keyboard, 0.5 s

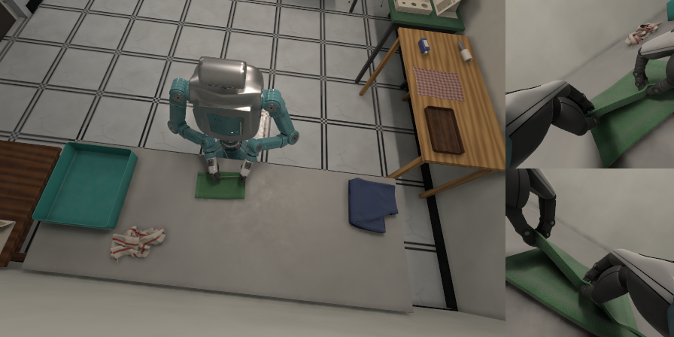R -125 1356 500, 26 91 -33, -3 -33 -94, 0, tips 16 41 123, 21 55 125, 4 55 123. L 8 1327 494, -24 96 -14, 12 18 98, 1, tips 16 -41 122, 21 -57 125, 4 -57 124. Base. Camera 2195, 6 92 38, 100 -6 0

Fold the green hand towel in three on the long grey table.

R> r9 w7 i1 j1 L> d2 f8 w5 k1 x1
